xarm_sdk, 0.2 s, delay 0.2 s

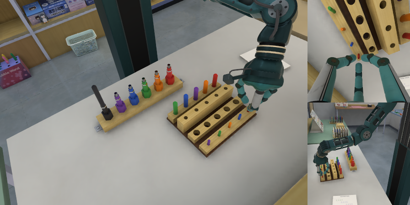R 584 -5 65, 0 0 -100, -56 83 0, 16, tips 0 -16 153, 14 8 152, -14 8 152. Camera 746 -411 546, -56 31 -77, 59 80 -11
arm.set_servo_cartesian([584.4, -5.1, 65.3, -179.9, 0.0, -146.0])
arm.set_gripper_position(93)
arm.move_thumb(0.0, -16.3, 152.6)
arm.move_index(14.2, 8.2, 152.5)
arm.move_middle(-14.2, 8.2, 152.1)

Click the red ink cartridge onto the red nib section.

arm.set_servo_cartesian([584.3, -5.1, 45.1, -179.9, 0.1, -146.1])
arm.set_gripper_position(47)
arm.move_thumb(0.0, -11.3, 152.5)
arm.move_index(10.2, 5.2, 152.5)
arm.move_middle(-10.2, 6.2, 152.1)
